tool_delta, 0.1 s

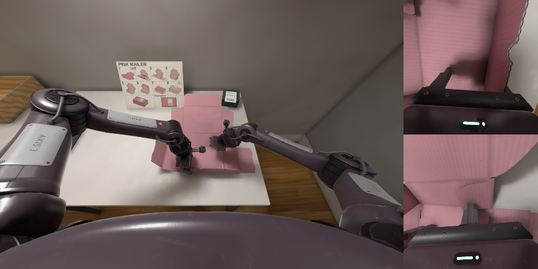R 73 653 402, -26 88 41, 97 24 10, 0. L -61 674 289, 15 99 2, -3 3 -100, 89. Base. Head 0 54. Camera 689, 0 81 58, 100 0 0

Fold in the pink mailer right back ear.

R500500492500499501501 L498501511497501500501 B500500500
